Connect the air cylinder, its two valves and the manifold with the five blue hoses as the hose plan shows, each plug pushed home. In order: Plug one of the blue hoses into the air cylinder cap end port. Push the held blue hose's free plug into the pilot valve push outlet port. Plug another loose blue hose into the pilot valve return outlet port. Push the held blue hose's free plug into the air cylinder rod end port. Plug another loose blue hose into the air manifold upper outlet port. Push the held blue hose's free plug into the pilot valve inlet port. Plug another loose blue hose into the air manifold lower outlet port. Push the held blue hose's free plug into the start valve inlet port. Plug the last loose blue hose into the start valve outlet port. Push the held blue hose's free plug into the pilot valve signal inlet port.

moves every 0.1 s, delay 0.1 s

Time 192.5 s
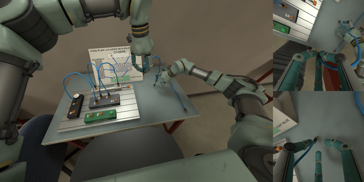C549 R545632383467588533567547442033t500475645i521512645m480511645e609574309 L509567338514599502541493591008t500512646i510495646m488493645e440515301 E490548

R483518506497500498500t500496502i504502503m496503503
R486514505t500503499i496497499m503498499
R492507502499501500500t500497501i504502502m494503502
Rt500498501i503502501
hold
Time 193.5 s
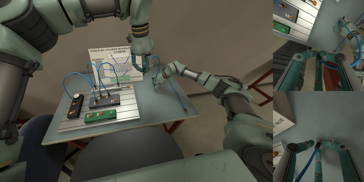C549 R539639386468590530567544440026t500479646i518510647m482511646e602577313 L509567338514599502541493591008t500512646i510495646m488494645e440514301 E490548

Rt500505500i496497500m504498500
Rt500505500i495497500m505497500
Rt500505500i495497500m505497500 Li488508493m510507494
Rt500505500i495497500m505497500
R499499499t500501499i498499499m502499499
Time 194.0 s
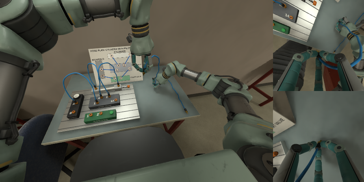C549 R539639386468590530567544440012t500486647i512507647m488507647e602577313 L509567338514599502541493591008t500512646i510495646m488494645e440515301 E490548

Rt500507496i490494494m509495494
Rt500513493i483490489m516491489 Lt501488493
Rt500517491i479488486m520488487
Rt500511494i485492491m513492492
Ri486492491
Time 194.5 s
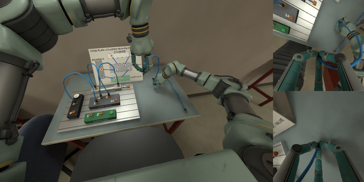C549 R539639386468590530567544440008t500488646i511506647m490506646e602577313 L509567338514599502541493591008t500512646i510495646m488494645e440515301 E490548

hold
hold
hold
hold
hold
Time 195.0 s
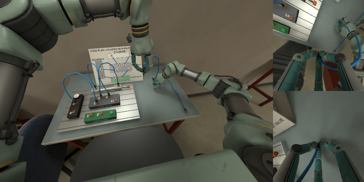C549 R539639386468590530567544440008t500488646i510506646m489505646e602577313 L509567338514599502541493591008t500511646i510495646m488494645e440515301 E490548

R497487495499501500500 L492506492500497499500
R494475491498502501500i487490492m514494492 L485515484501494499500
R490458487496504502500 L474527473501491499500
R487449483495506503500 L468535465501488498500e453524502
R484443478494507504500 L464539461501486498500e449528500
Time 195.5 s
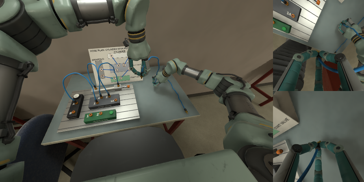C549 R537633384468590529565543438008t500488646i510506647m489506646e603574313 L505571334514599503535492593008t500511646i510495646m488494645e433517301 E490548

R481445473494507505500 L463540460501485498500
R475453466494507505500 L459538462501485498500t501488494m512507494
R471462460494507505500t500512494i485489490m516492491 L455534463501485498500t501488494
R467471455494506504500t500511495i487490491m514493492 L447526468501484498500m511507494
R464478452494506504500 L441518473501484498500t501489494
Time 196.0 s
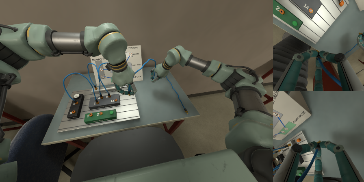C549 R529612372464590525555542428008t500488646i510506647m489506646e605565314 L489588318516598509514489598008t500511646i510495646m488493645e411528299 E490548

R463482450494506504500 L436510479501484498500t501488493i487508492m512508493
R462484450494506504500 L434504483501485498500t501489494i488508493m511507494
R463484450494506505500 L434501485501486498500t501489494
R463485450494506505500 L434499486501486498500t501489494
R463485449494506505500 L433499486501485498500
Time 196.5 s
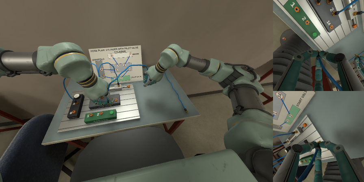C549 R514604351461590521546538420008t500488646i510506646m489506646e602564316 L463594310517598515491487599008t500511646i510495646m488493645e385534283 E490548

R463485449494507504500 L433499486501485499500
R463484449494507504500 L433499486501485499500
R463484450494506504500 L434499487501486499500
R462485451494506505500 L435503490501486499500
R460486453494506505500 L436509495501488499500e477517442
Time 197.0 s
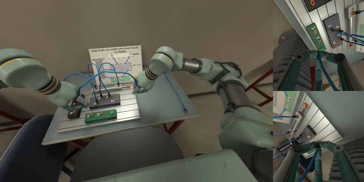C549 R498598330457589517535534413008t500488646i510506646m489506646e591563323 L434594304516597520469486594008t500511646i510495646m488493645e365540256 E490548

R456488459494506504500 L441520505500490499500e485517457
R450491467494506504500 L447529514500493499500
R445495476494505504500 L456535520500496500500
R441498482495504504500 L466536522t501488493i487508492m512509493
R440501486496504503500 L479533520501499501500t501486493i485509491m514510492
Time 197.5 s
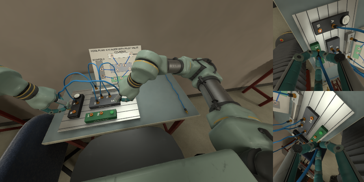C549 R478594313454587514525528407008t500488646i510506646m489506646e568563330 L409603307515596522457486589008t500511646i510495646m488493645e358547238 E490548

R441503488 L489529518t501485492i483510489m515511491
R449505490 L496523514t501484491i482511488m516511490
R460505492t500513493i486488490m516493491 L499518511t501487493i485509491m514510492
R477503495t500514492i484487488m518492489 Lt501489494i488507493m511508494
R490501497t500511494i488489491m514494492 L502504503t501489494
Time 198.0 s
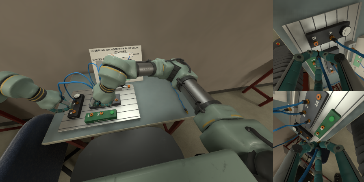C549 R455595308452587512521525405008t500488646i510506646m489506646e544564330 L403616315515596523456486589008t500511646i510495646m488493645e359552241 E490548

R499499498500500501500 Lt501489494
R501499499m513493493 Lt501489494
L501498499
hold
hold
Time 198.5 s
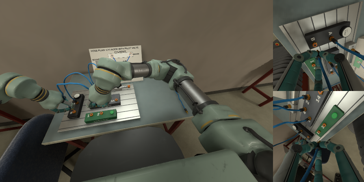C549 R452596308452587512521525405008t500488646i511506646m490506646e541564329 L403617316514596523456485589008t500511646i510495646m488493646e359552242 E490548

hold
R503499499 L502498499
L503497499
hold
hold
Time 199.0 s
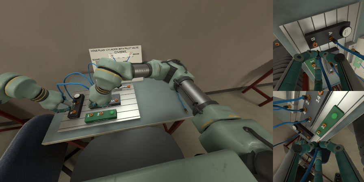C549 R452596308452587512521525405008t500488646i511505646m490506646e541565330 L403617316514596523456485589008t500511646i510495646m488493646e359552242 E490548

hold
L501499499
L500501500498499501500
L499502500496499502500
L498503500495500503500
L497503500495500504500
L497504500495500504500
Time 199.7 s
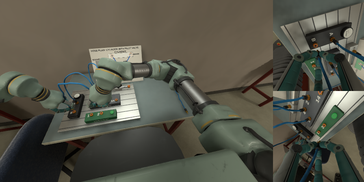C549 R452596308452587512521525405008t500488646i511505646m490506646e541565330 L403618316513597520456488589008t500511646i510495646m488493646e360552244 E490548

L497504500495500504500
L498504500495500504500
L499504500496500503500
L501504500
L502505500499500501500
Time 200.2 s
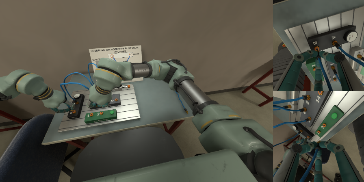C549 R452596308452587512521525405008t500488646i511505646m490506646e541565329 L401620316507599513456492590008t500511646i510495646m488493646e361551249 E490548

L503505499
L504505499
Ri487490492m513492493 L503505499
L503505499
L502506499
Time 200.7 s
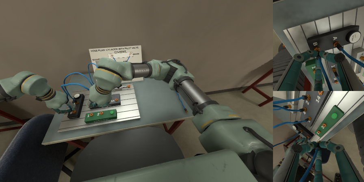C549 R452596308452587512521525405008t500487646i511505646m490506646e541565329 L402623316507599512456492590008t500511646i510495646m488493646e361552250 E490548

L501507499t500488493i486508491m514510491
L501508499t500486493i484509490m516511490
L501508499t500485492i482510489m517511489
L501509499
R501499500 L501511498i483510489m517511489e502502504
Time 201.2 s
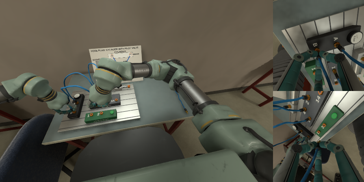C549 R452596308452587512521525405008t500487646i510505646m489506646e541565330 L402625316507599512456492590007t500511646i509495646m488493645e361553251 E490548

L501512498
L501511499
L501511499t500486492i481511487m518510489
L501499500
hold
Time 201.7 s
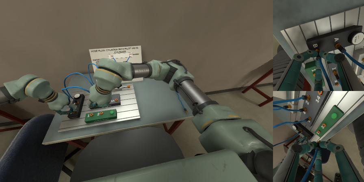C549 R452596308452587512521525405008t500487646i510505646m489506646e541565330 L401626317507599513456491590007t500511645i509495645m488493645e361553251 E490548

hold
L502499499
hold
hold
hold
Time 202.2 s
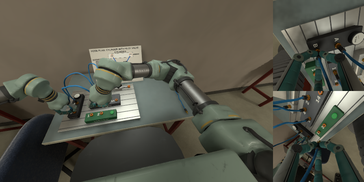C549 R452596308452587512521525405008t500487646i510505646m489506646e541565330 L402626316507599512456492590007t500511645i510495645m489493645e362553251 E490548

L502497499
L502495499
hold
hold
hold
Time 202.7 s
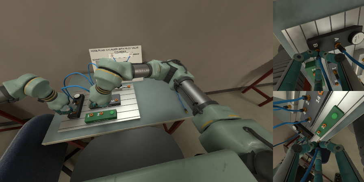C549 R452596308452587512521525405008t500487646i510505646m489506646e542565329 L402626316507599511456493590008t500511645i510495646m488493645e362553250 E490548

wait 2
L502498499t500493496i490506494m509506495
Lt500499500i499500500m501500500
L500493496t500501500i501499500m499499500
L496486491t500502500i502499500m498499500
L490474483t500503499i503498499m497498499
R500499498m513492492 L484464475t500508500i508495500m493496500
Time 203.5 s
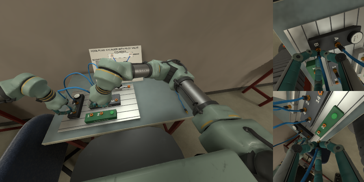C549 R452596308452587512521525405008t500487646i510505646m489506646e541565329 L401623314507599512456492590013t500514646i512494646m486491646e361552249 E490548

R495501497499504498500 L477457469502501498500t500516500i514492500m487493500
R490504497498508496500 L472456468504503495500t500513501i512493501m490495501
R482507496496513493500 L470463472508506491500
R476510495494516492500 L470472479511508488500
R473512494493518491500 L470479485513509487500t500501500
